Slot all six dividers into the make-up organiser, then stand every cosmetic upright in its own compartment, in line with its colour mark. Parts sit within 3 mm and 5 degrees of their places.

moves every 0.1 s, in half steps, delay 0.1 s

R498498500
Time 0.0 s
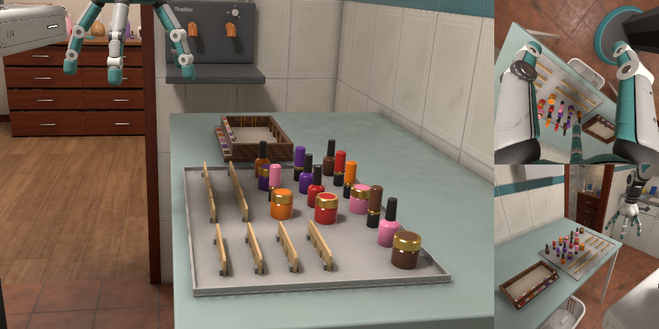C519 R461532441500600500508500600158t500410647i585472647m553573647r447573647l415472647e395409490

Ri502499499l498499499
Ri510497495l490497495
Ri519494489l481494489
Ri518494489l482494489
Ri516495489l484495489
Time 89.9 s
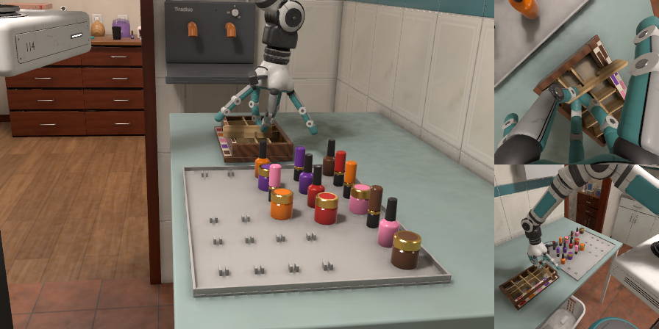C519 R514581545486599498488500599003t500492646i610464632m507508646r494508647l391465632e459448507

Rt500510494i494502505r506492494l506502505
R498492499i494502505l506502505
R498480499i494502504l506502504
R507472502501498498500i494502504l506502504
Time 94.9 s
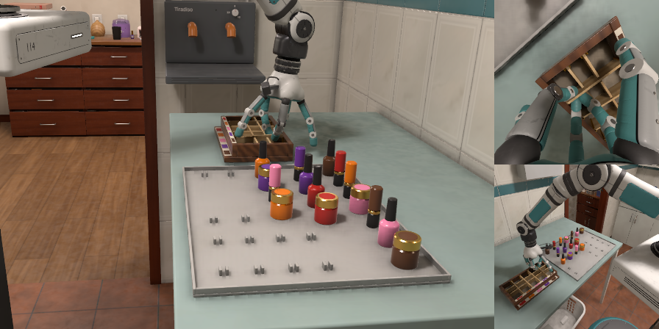C519 R520586548486599498484500599006t500490646i589471645m507509646r493509646l410471645e463456510

R520440448501520498500t500498500r499501500
R528456427500532498500t500499500i507498497l493498497
R530472423499536496500i512496494m500501500l486495492
R529482425499538496500i517495490r500501500l487496492
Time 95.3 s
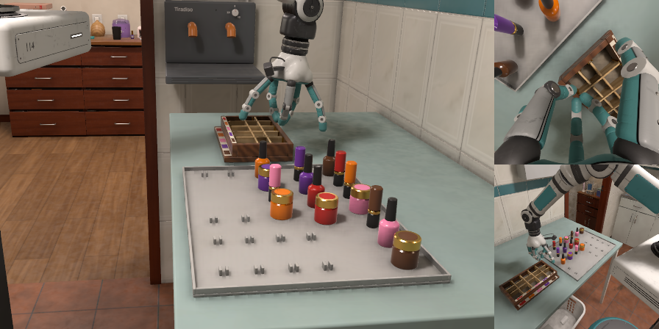C519 R525574538487599500500500600011t500487646i591470643m508510646r492511647l408470643e462447502

R526488430499538496500i512496492l488496491
R525490434499536496500i510497492m500501501l490497492
R524492437499536496500i507498494
R524496439499538496500i505498496l495498496
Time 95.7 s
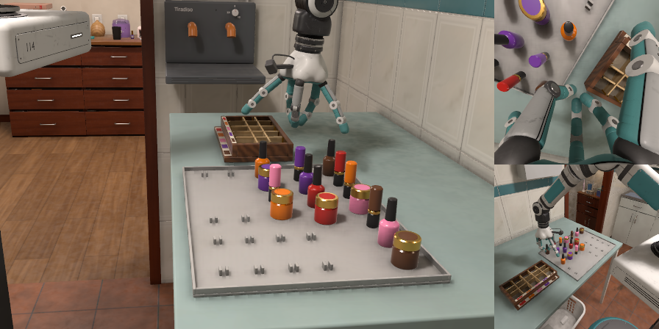C519 R531572523490600503528500596012t500487646i607465634m508511646r492511647l392465633e463444494

R524498439498538499500
R523498441498536499500
R523496441497536497500
R522496439497538497500
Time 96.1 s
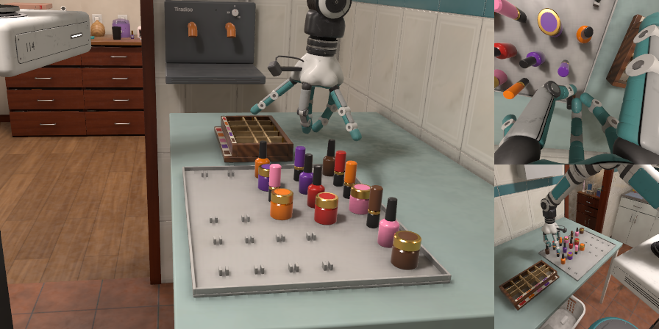C519 R537571510493600504554500584012t500486646i613463629m508512647r492511647l387463629e465443487

R523498441497538497500
R523498441497536497500
R522498439497536497500
R524498437497538497500
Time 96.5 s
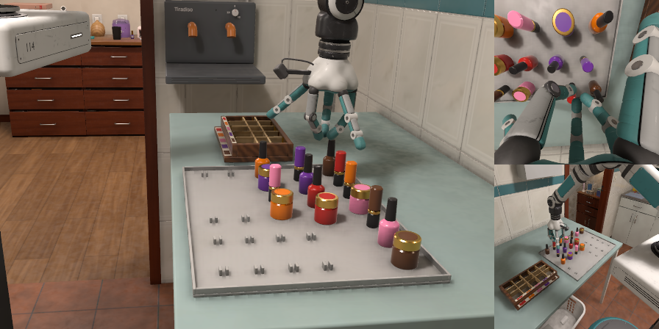C519 R543571497497600504575500566012t500486646i612463629m508512647r492511647l387463629e467444481

R524498437498538499500
R525498434498536499500
R528498429498536499500
R528498427496536499500
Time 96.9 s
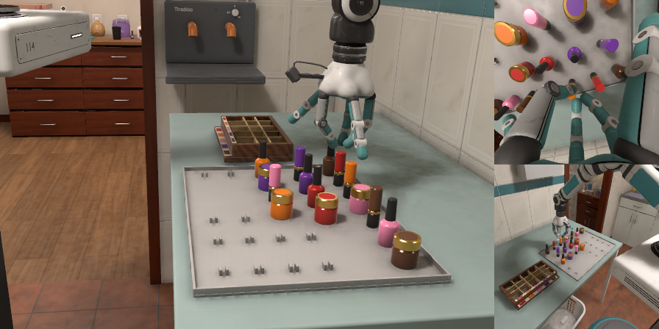C519 R548571484499600502591500542012t500486646i612463629m508512647r492511647l387463629e469446474

R527502432496532499500
R523504441498526499500
R514506457498516499500
R508506475500508498500
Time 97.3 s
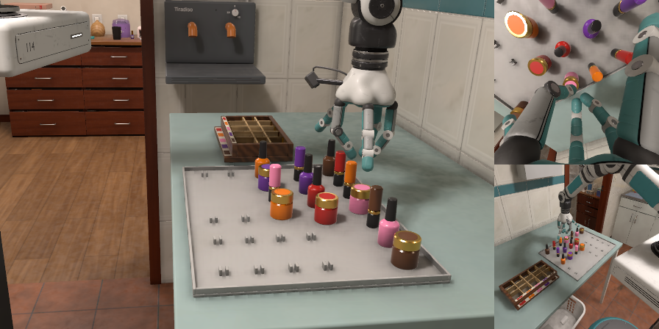C519 R555572469499600500598501519012t500486646i612463630m508512647r492511647l387463629e472450468

R503504489500504498500
hold
hold
hold
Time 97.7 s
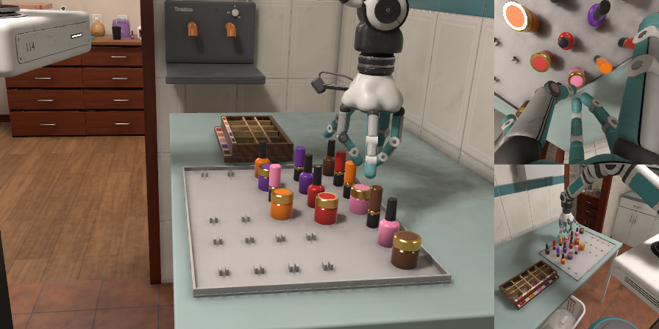C519 R556573466500600500599500515012t500486646i612463630m508512647r492511647l387463629e472451467

hold
R498500499t500498500m501501500r499501500
R498504499t500494500m503504500r497504500
R498508499t500491500m505507500r495507500
R498512499t500490500m506509500r494509500
R498514499t500489500m507509500r493510500
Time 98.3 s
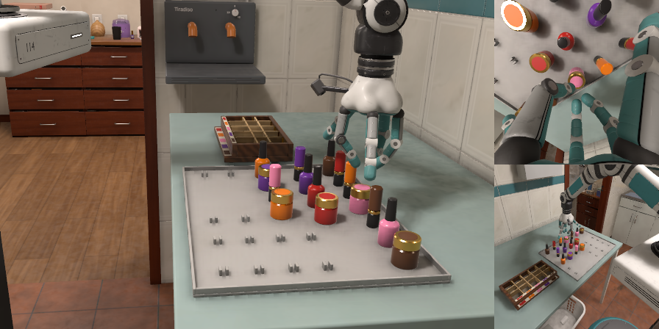C519 R556575466500600500599500515021t500481646i612463630m510515647r489515646l387463629e473452467

R495516497t500490500m507509500r493509500
R495516497
R498516499
R498516499
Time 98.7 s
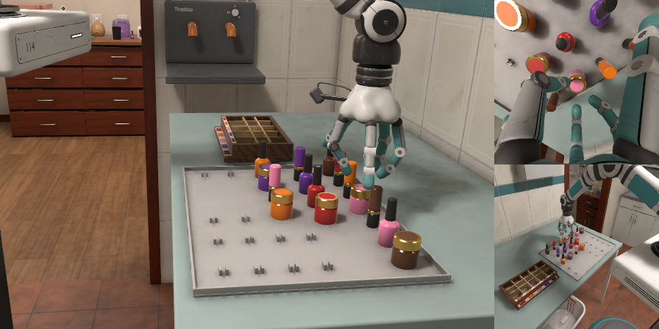C519 R556578466500600500599500515046t500469646i612463630m518525647r482525646l387463629e474454467

R498516499
R498516499
R498516499
R498514499
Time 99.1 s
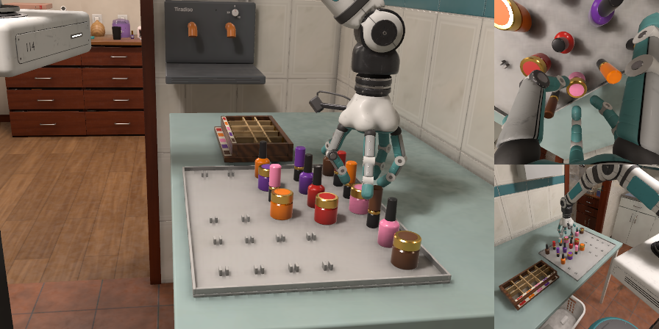C519 R556582466500600500599500515049t500468646i612463630m519526647r481526646l387463629e475457467

R498514499
R498514499
R498512499
R497506497
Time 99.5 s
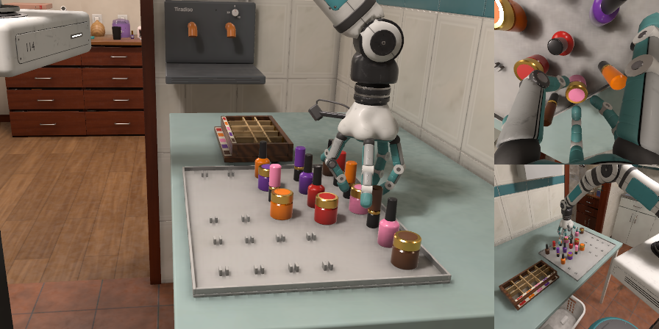C519 R556586466500600500599500515049t500468646i612463630m519526647r481526646l387463629e476459467

R497502497
hold
hold
hold
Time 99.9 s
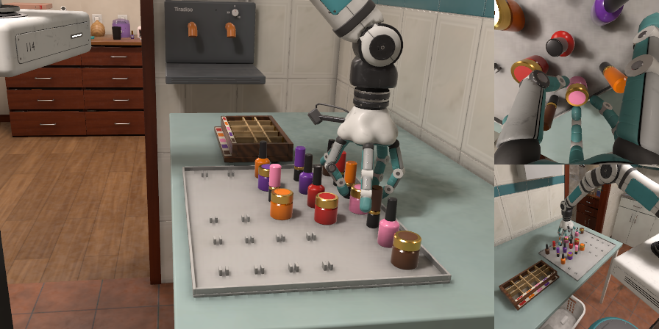C519 R556587466500600500599500515049t500468646i612463630m519526647r481526646l387463629e476460467

Rt500503500m498497500r502498500
Rt500504500m497496500r503497500
Rt500504500m497496500r503497500
Rt500504500m497496500r503496500
Rt500504500m497496500r502496500
Rt500504500m497496500r502496500
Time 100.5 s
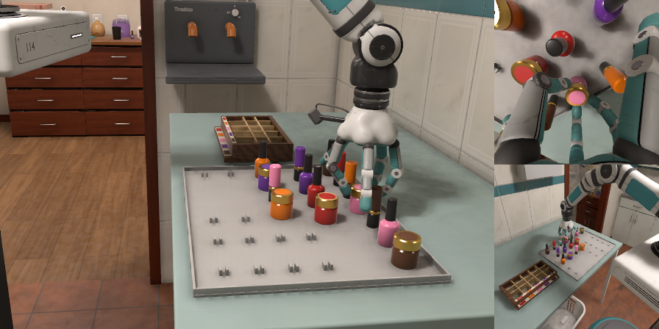C519 R556587466500600500599500515039t500473646i612463630m516522647r484523646l387463629e476460467

Rt500504500m498498500r503496500
Rt500499500m500500499r501498500
Rt500504498m497496497r502498498
Rt500508496i497501503m495492496r504495497l503501503
Ri493502506m495493497l507502506
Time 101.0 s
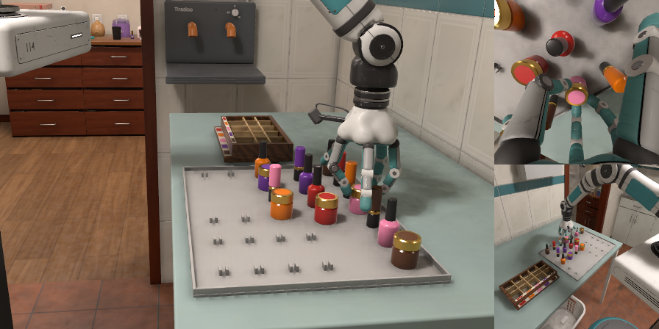C519 R556587466500600500599500515035t500474647i612463630m515520647r485520647l387463629e476460467

Ri493503506l507503506
R498492499i493502506l506502505
R498480499i494502505l506502505
R498460500i494502505m496494497l506502505
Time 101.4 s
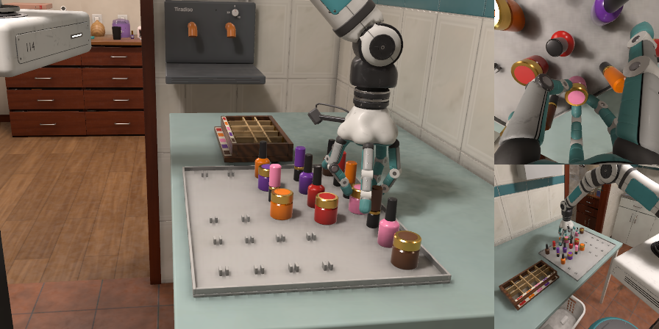C519 R556587466500600500599500515033t500475646i605466636m514520647r486519646l394466635e476460467

R495440503i496501503l506502504
R489422513t500508496m496493497r504495497l503501502
R480412529500502502500t500509496r504494497
R469420549t500510495m495492496r505493496l503501502
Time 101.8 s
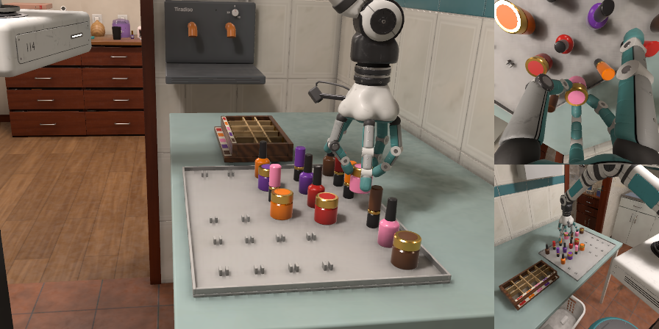C519 R555575467500600500599500515033t500475646i600467640m514520647r486519646l401468640e472451467

R459442568m494491495
R452466580
R449484585
R447494587m495491496
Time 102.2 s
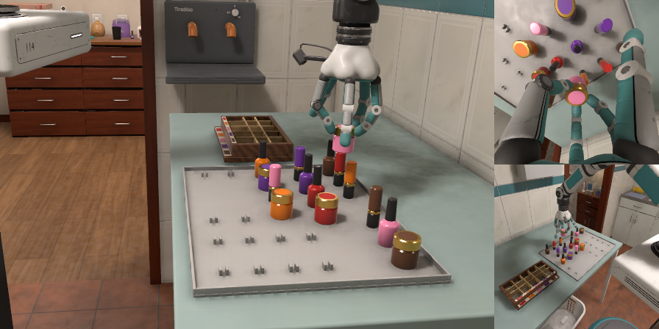C519 R547562482500600500599500514032t500476646i600467640m514520646r486519646l403469642e465439474

R447498587
R445498588t500509497m496493497r504494497
R445498588t500507497m496494497r503496498
R445498588
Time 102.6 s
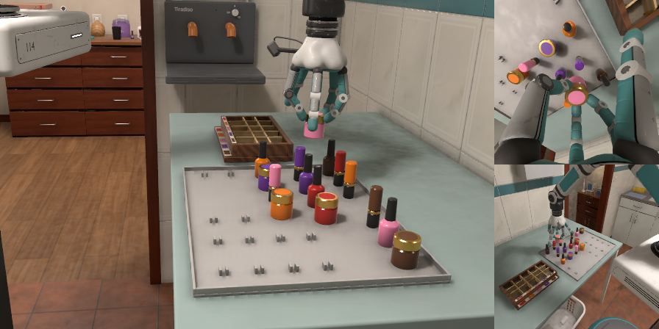C519 R536562501500600499599500514033t500475646i600467640m514520647r486519646l404469642e459434483

R447496587
R447498587
R447498587
R445500588
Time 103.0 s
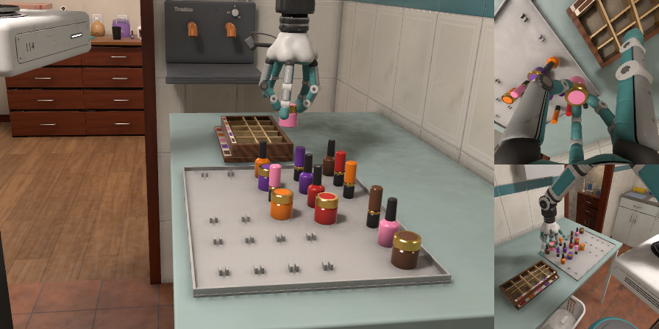C519 R524562521500600499599500514033t500475646i600467640m514520647r486519646l404469642e454431492

R445500588
R445504588
R447506587
R449512585
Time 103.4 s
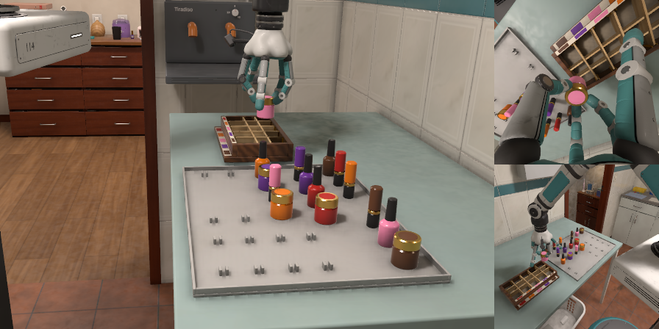C519 R513563541500600499599500514033t500475646i600467640m514520647r486519646l404469642e449431501

R448518583
R454526573
R462536557
R476534537t500508496m496493497r504495497
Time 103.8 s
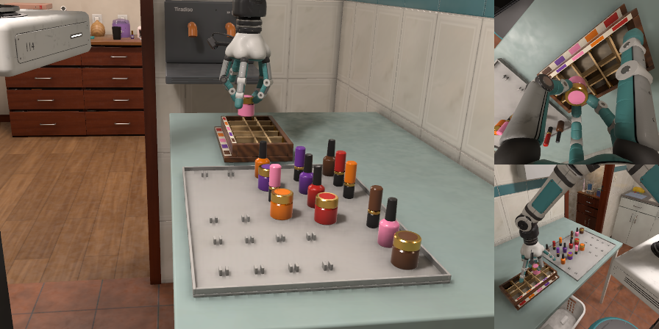C519 R502567559500600499599500514033t500475646i600467640m514520647r486519646l404469642e445435511

R488526517t500507497m497493497
R495516503
Rr503496498
Rm496494497
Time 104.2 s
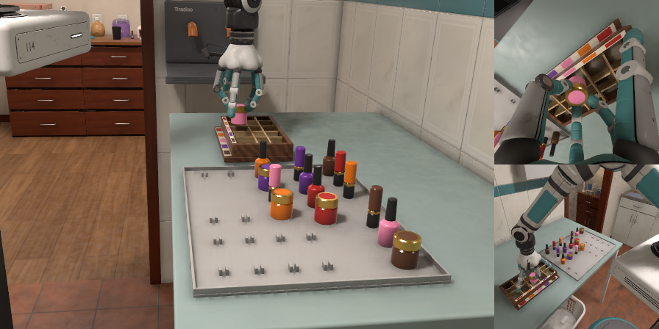C519 R499574564499600499599501514033t500475646i600467640m515519647r486519646l404469642e446439516

hold
hold
R500504498502498500500
R500514498
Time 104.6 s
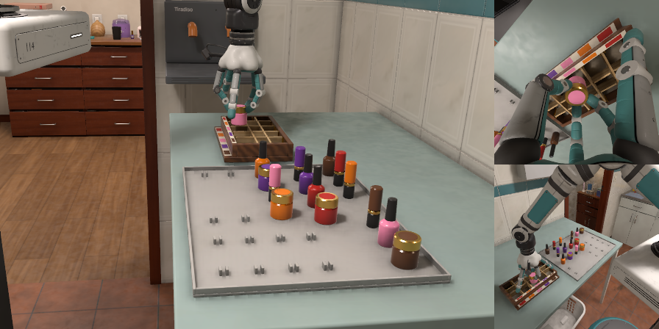C519 R499574564500600500599500514033t500475646i600467640m515519647r486519646l404469642e446439516

R500526498502500500500
R500534498504500499500
R500534498
R499528496
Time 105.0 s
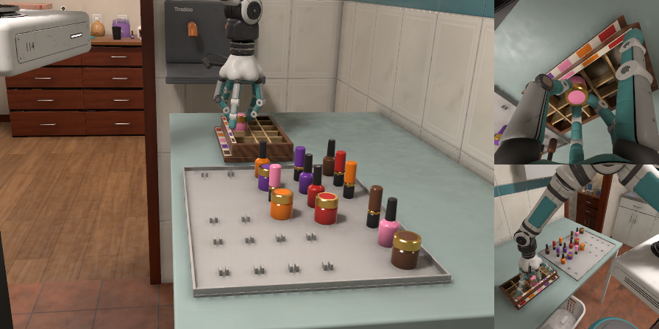C519 R500581564500600502599500515033t500475646i600467640m515519647r486519646l404469642e448442517

R498518499
R498510499
R498504499
Rt500508496r503495498
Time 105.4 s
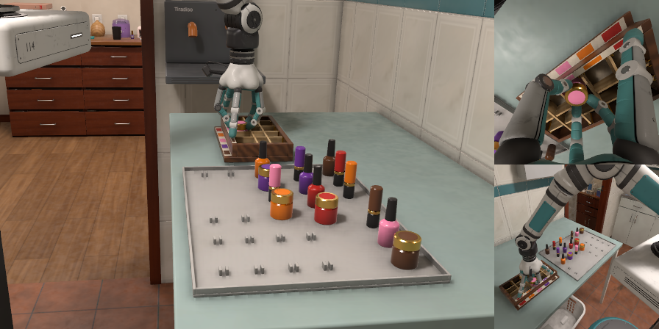C519 R500585564500600502599500515033t500475646i600467640m515519647r486519646l404469642e450445518

Rt500509496m495493497
Rt500510495m495492496r504493497
Rt500508496m496494497r503495497
Rt500503499m499498499r501498499
Rt500499500m501500500r500501500
Rm501501500
Rt500499500r499501500
Rt500499500m501501500r499501500
Rt500497500m502503500r498503500
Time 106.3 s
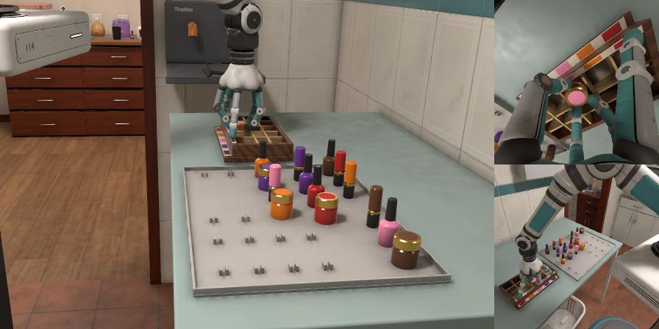C519 R500585564500600502599500515035t500474646i600467640m515520647r485520646l404469642e450445518

Rt500493500i504499497m505507500r496505500l495498496
Rt500492500i508497493m505508500l491497494
Rt500493501m504507500r497504501l487496490
R498496499t500495501i506498495m502503500r498504501
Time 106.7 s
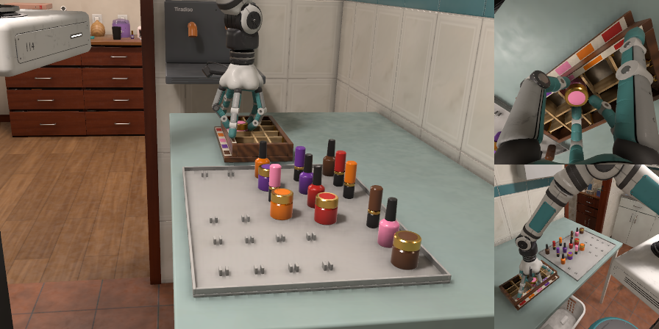C519 R500585564500600502599500515046t500468646i602467638m519525646r482524646l400467640e450445518

R498488499t500498500i506499496m499500500r498504501l492498493
R499474494t500502500i505499496m499498500r498503501
R503456481500502500500t500503500i508498493r499500500l497499497
R511446460500504500500t500503500m499499500r500499500
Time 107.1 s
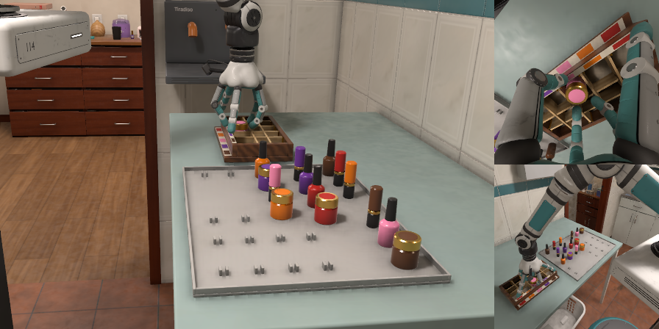C519 R500583564500600502599500515053t500465646i607465635m520528646r480528647l389464631e449443517

R521452433500508500500r501499500l499499499
R530466412500512500500
R534478403498514500500
R533484401498514500500
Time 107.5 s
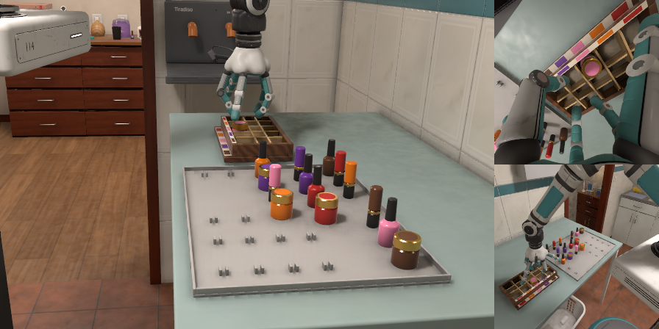C519 R504573551500600502600500509050t500467646i612464630m519527646r481527647l387463629e449435508

R532490402498514500500
R532494402500516500500
R531498400500518500500
R533498401498518499500
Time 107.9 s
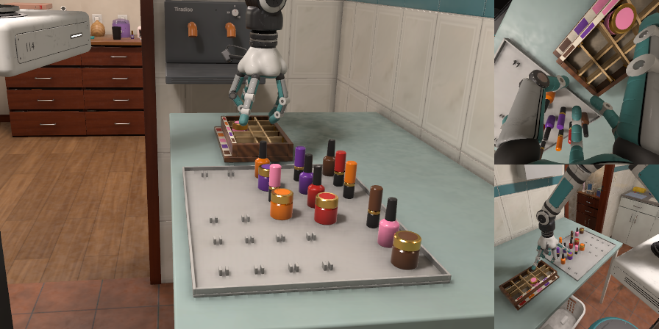C519 R512571530500600502600500498050t500467646i613464629m519527646r481527647l387463629e452432497

R533498401498518499500
R533498401498518499500
R533496399498518500500
R531498400500518500500
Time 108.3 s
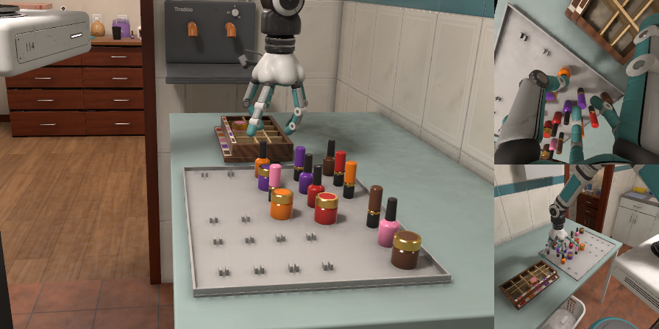C519 R520571508500600501599500484050t500467646i613464629m519527646r481527647l387463629e456431487

R532498402500518500500
R533498401498518499500
R533498401498518499500
R532498402498516500500
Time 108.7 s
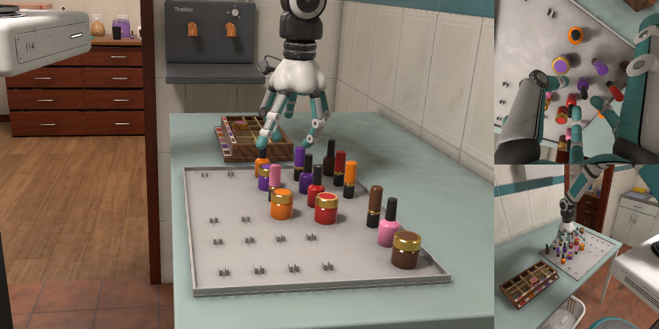C519 R528571487500600501596500471050t500467646i613464629m519527646r481527647l387463629e459433476

R533498401498514500500
R532500404500514500500
R527502415500512498500
R520504431498508499500
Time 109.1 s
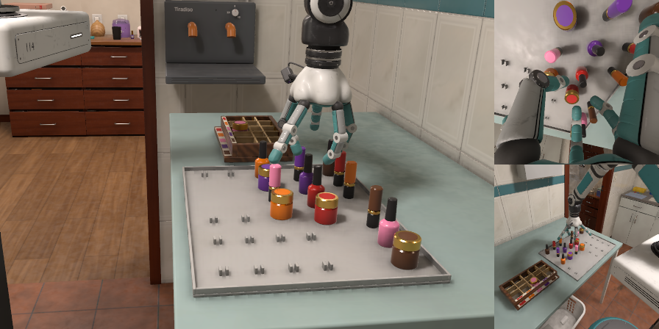C519 R535571465500600501591501460050t500467646i613464629m519527646r481527647l387463629e463436466

R513506453
R508506473500502500500
R502504489500502500500
hold
